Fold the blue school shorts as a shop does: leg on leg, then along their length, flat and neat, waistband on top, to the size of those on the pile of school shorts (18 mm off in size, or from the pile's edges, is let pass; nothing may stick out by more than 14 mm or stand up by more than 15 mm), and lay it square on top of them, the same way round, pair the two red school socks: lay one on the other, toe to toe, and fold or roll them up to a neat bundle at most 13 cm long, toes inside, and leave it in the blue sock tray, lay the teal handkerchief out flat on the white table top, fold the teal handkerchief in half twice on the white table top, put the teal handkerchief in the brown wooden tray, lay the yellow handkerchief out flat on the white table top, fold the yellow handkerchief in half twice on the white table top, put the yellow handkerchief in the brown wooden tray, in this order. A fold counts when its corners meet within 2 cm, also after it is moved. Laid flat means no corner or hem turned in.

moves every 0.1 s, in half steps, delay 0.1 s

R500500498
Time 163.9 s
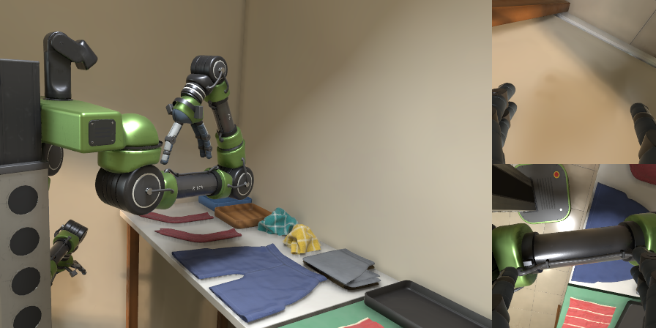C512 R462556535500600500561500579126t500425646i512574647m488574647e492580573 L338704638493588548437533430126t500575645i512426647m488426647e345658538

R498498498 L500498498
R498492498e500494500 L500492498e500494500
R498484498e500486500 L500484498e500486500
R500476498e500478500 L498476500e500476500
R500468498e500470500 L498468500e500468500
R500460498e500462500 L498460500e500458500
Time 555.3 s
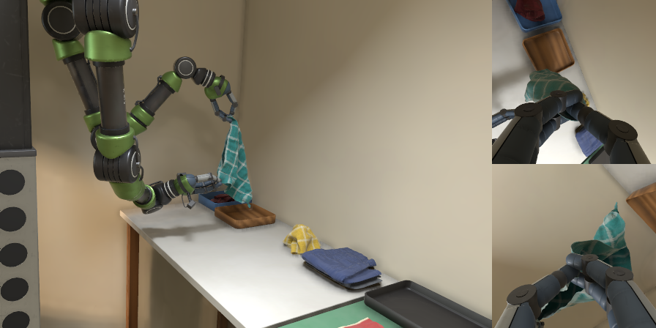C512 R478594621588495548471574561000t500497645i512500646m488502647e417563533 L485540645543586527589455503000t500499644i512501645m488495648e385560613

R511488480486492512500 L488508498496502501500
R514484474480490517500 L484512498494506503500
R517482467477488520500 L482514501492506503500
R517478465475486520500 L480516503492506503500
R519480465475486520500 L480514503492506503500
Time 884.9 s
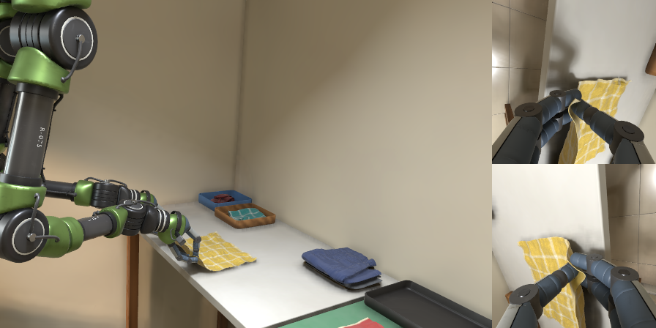C512 R469631549548582532428557461000t500497646i512505647m488505648e393580447 L437631597548582532562443553000t500505645i512500646m488498647e315580561

R525474516482500527500 L525472516484500527500
R525474516484498527500 L524474514484502527500
R525472516484498525500 L524474514484502527500
R525472516483498523500 L525474516484502525500
R525474518483500523500 L527472518484500525500
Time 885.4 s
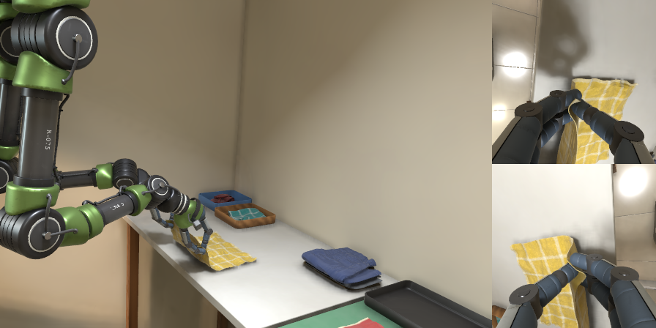C512 R474625552531593522419537455000t500497646i512504646m488505648e397583459 L442625600531593521571463559000t500505645i512500646m488498647e327583560

R527476518484500525500 L527476518484500525500
R527478520482500525500 L529478518484500525500
R529482520484498525500 L529482518484502525500
R530484522483498523500 L531484520485502522500
R532486522485500522500 L532486522485502522500
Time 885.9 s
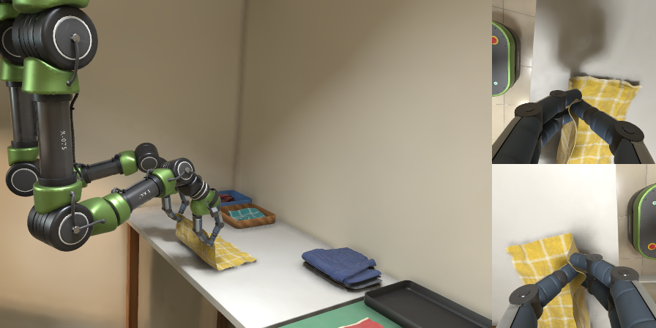C512 R479621556513599509414516451000t500497646i512504646m488505648e406584474 L448621604514599509577484562000t500505645i512500646m488498647e345584564

R532488522485500522500 L532488522485500522500
R534492521485500522500 L532492522485500522500
R534496521485498520500 L534496521485500520500
R532500522487500518500 L532500522487500520500
R530506522489500518500 L532506522489500518500
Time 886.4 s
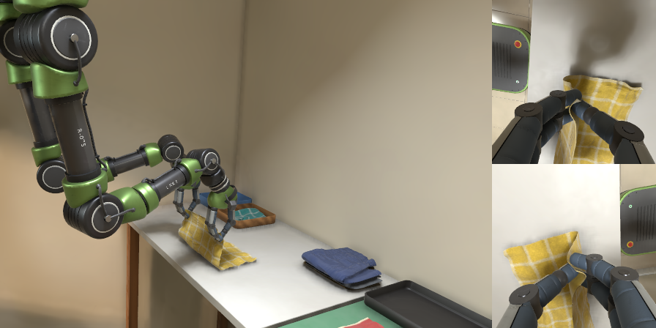C512 R486619561497600498413496450000t500497646i512504646m488505648e419582489 L455619608497600498578504562000t500505645i512500646m488498647e363582571

R529510520488500516500 L529510520490502516500
R529514520490498516500 L529514520490502514500
R529516518490498514500 L529516518490500514500
R527518518492500513500 L529518520492500513500
R527518518494500511500 L527520518492500511500
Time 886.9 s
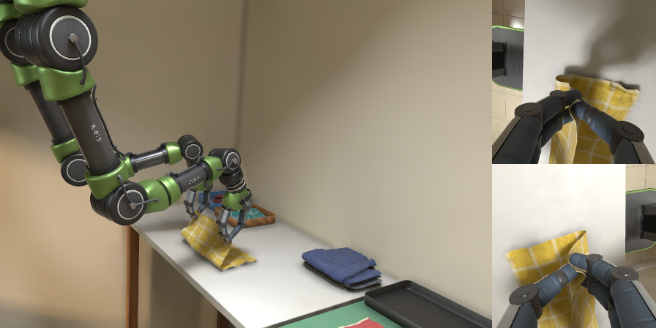C512 R493621565484598490415481450000t500497646i512504646m488505648e429577499 L461622613485598489577519561000t500505645i512500646m488498647e377577577

R525520518493500509500 L525520516493500509500
R525522516493500509500 L524522514493500509500
R525524516493500509500 L525522516495500509500
R525524516495500509500 L525524516495502509500
R525524516495498507500 L523524517495502507500
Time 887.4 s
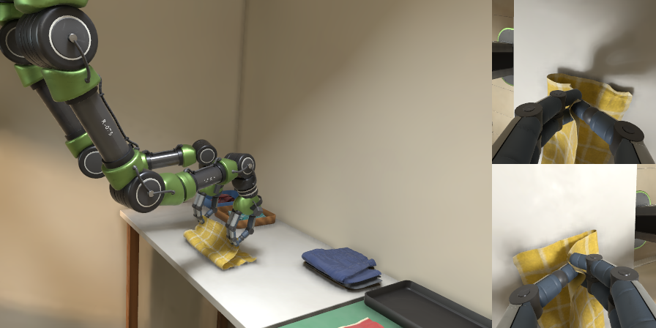C512 R498626569476596484417471452000t500497646i512504646m488505648e438571507 L467627616476596484575529560000t500505645i512500646m488498647e387571582

R523524517497498507500 L522524515495500505500
R520524515497500507500 L522522515495500505500
R518520511497500505500 L520520511497500505500
R513514508 L516516510
R509508505 L507510505498500502500
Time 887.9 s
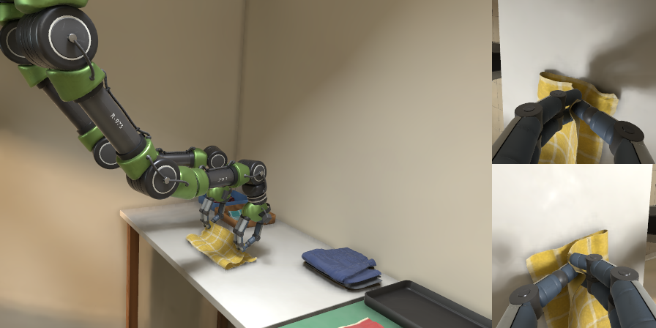C512 R504632573471594481419465452000t500497646i512504646m488505648e445564513 L472632620471594480574535558000t500505645i512500646m488498647e396565586

R502502502500500500500
L498498498500500500500
R498498498
hold
hold
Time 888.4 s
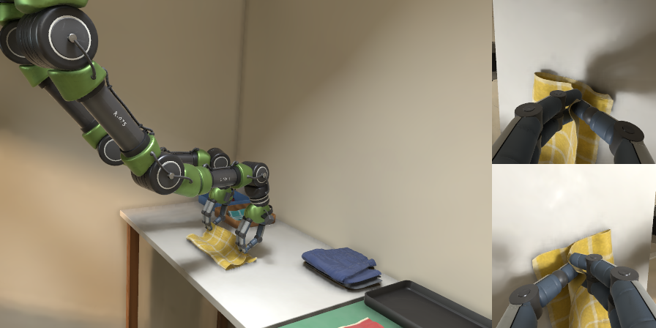C512 R505633574470593480420465452000t500497646i512504646m488505648e447563515 L473633621470593480573536558000t500505645i512500646m488498647e398563587

hold
R503504504498500502500 L506504501498500502500
R507508507499500504500 L511508504
R514512510497500505500 L515512508497500505500
R516514510497500505500 L513514508497500505500
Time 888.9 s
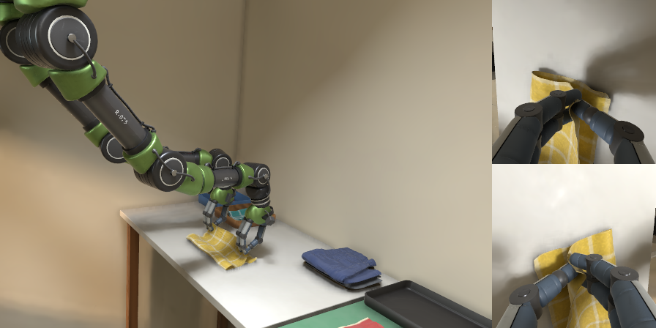C512 R506634574469593480420463453000t500497646i512504646m488505648e448561516 L475634621469593479573537557000t500505645i512500646m488498647e400561588

R513514508497500505500 L513512508497500505500
R509510507497500505500 L509510507
R507506503 L507506505498500502500
R505504503 L505504503
hold
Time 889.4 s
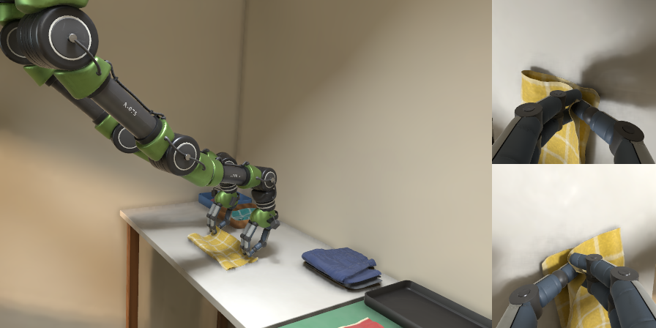C512 R509637576466591477421459454000t500497646i512504646m488505648e455552522 L478637623466591477572541556000t500505645i512500646m488498647e407553592

hold
hold
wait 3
R495496497 L495498497
R495496495 L493496497
hold
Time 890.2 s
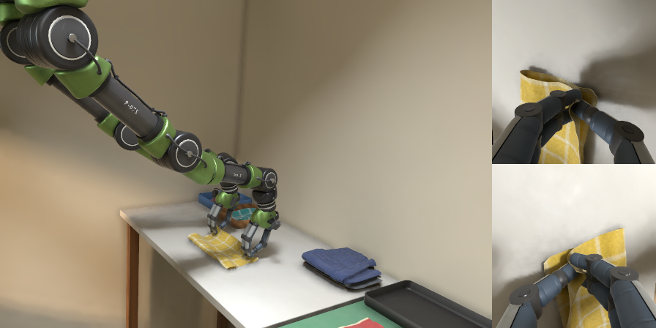C512 R509638577466591477421459454000t500497646i512504646m488505648e456550523 L478638623466591477572541556000t500505645i512500646m488498647e409551592

hold
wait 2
R498496498t500520488i500486493m500482490 Lt500479487i500516490m500517490
R500494500t500504495i500499498m500497496 L500496500t500494495i500500496m500502496
R502492502502500498500t500485499i500515500m500512498 L502494502502500498500t500513500i500487500m500484500
R502492502t500482500m500515499 L502492502t500519501i500482500m500484500
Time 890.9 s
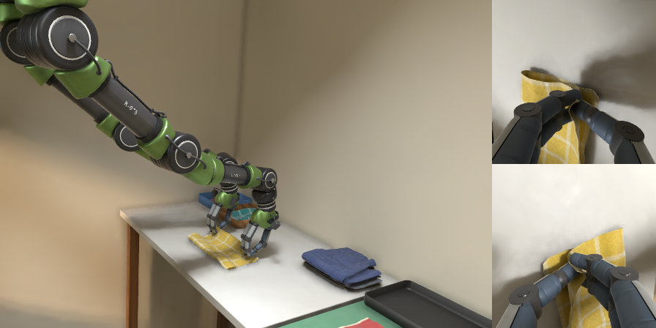C512 R509637576466591477421459454000t500497645i512504646m488505647e456551523 L478637623466591477572541556000t500505644i512499646m488498646e408552592

R502492502503500495500t500477501i500520501m500520500 L502492502503500495500t500523502i500480501m500478501
R502492502503500495500t500487501i500511501m500512501 L502492502503500495500t500512501i500485501m500487501
R502492500503500493500t500495500 L502494502503500495500t500504501i500492501m500493501
R502494500503500495500i500501500m500501500 L502492502503500495500m500499500
R502494500503500495500 L500494502503500495500t500499500
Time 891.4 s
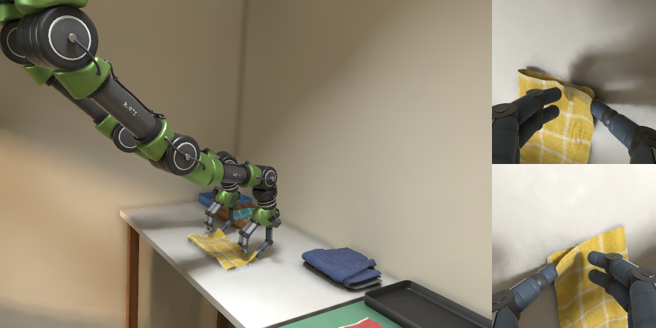C512 R510636577469593479420462453033t500474645i512524647m488524647e455552522 L479636624469593479573538557033t500526645i512477646m488476647e407553592

R502492500505500495500 L500492500503500493500
R500490500505500493500 L500492500505500493500
R498488498505500491500 L498488498507500491500
R496482499506500489500 L498482498508500489500
R495478495508500487500 L493478497508500487500
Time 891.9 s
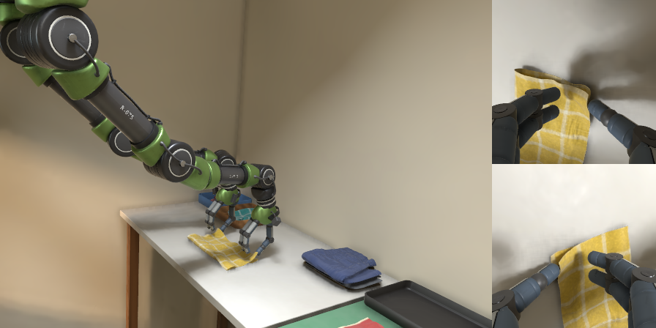C512 R511635578473595482419467452032t500475645i512524647m488524646e452556519 L480635625473595482574532558032t500525645i512476647m488476647e404557590

R491474493512500484500 L493474495510500484500
R489472492511500482500 L489472492511500482500
R484472490513500482500 L486472488513500482500
R484474488513500482500 L482472489513500482500
R484478488512500484500 L482478489512500484500
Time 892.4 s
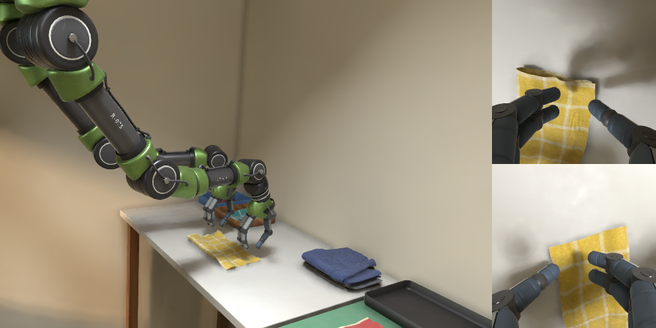C512 R510630577484598490416481450032t500475645i512524647m488524646e443566512 L479630624485598489578519560032t500525645i512476647m488476647e394567585

R486484490508500487500 L485484492508500487500
R489490496 L491490495
hold
R498498498
hold
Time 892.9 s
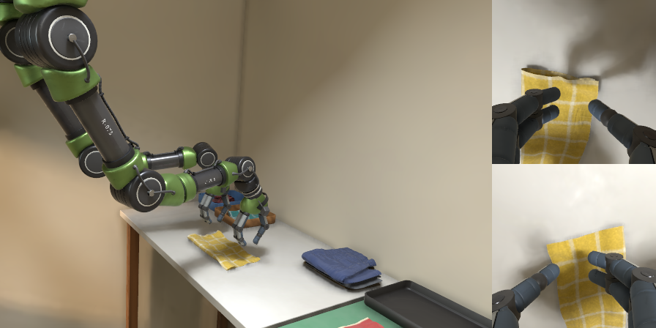C512 R508627576493600495414491449032t500475645i512524647m488524646e437572506 L477627622493600495579509561032t500525645i512476647m488476647e386572581

L498498498
hold
hold
R496496501500506500500t500491500i500509500m500509500 L490494498502500498500t500505500i500495500m500495500
R494496503502514500500t500483500i500517500m500518500 L484490498505498495500
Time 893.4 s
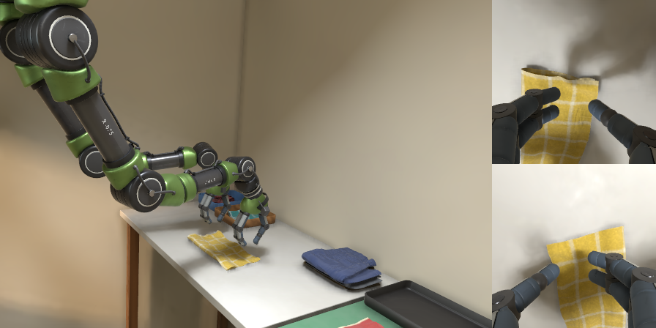C512 R508627575493600495414491449032t500475645i512524647m488524646e437572506 L477627622493600495579509561032t500525645i512476647m488476647e386572581

R491494505502524500500t500478500i500522500m500522500 L471486496507496491500
R487492506502532498500 L461482494508496487500
R485492508500536498500m500509500 L454480491510494484500
R481492511500538498500 L450482489510494484500
R482494513500538498500 L449486485510494484500
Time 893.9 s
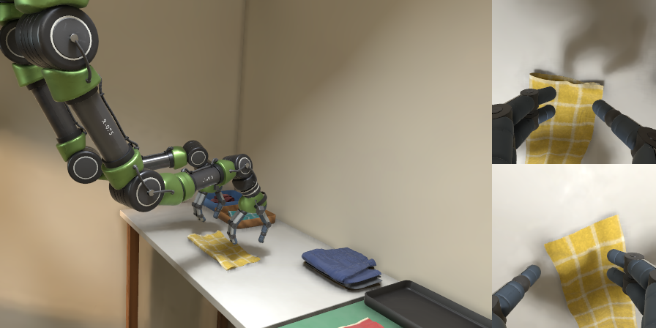C512 R506626577493600497407492465078t500452645i512547647m488546647e436572507 L471624622500600499578500563042t500530645i512471647m488471647e377577578

R482496513500538498500 L449490483510494484500
R482498513500538498500 L450492479512496484500
R480498513502540500500 L452496477512496484500
R480498513502540500500 L454498475512498484500
R480498513500538498500 L456500474511498482500
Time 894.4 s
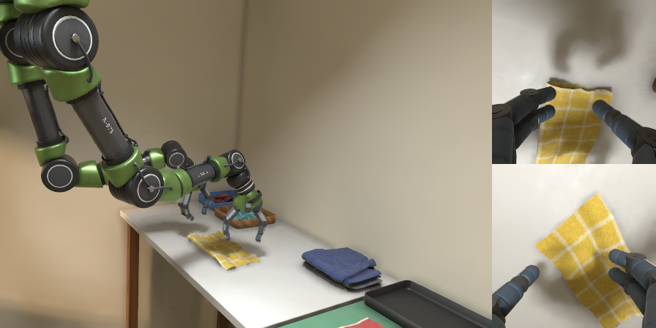C512 R502626580493600499401493492080t500451645i512548647m488547647e435570511 L461622619512599508574486566042t500530645i512471647m488471647e361582571

R480500513498538498500 L456502474511500482500
R480500515498538498500 L453504473513500482500
R478502515500538498500 L453506471513500482500
R478502515500538498500 L451506469513500482500
R476502516500538498500 L451506469511500482500
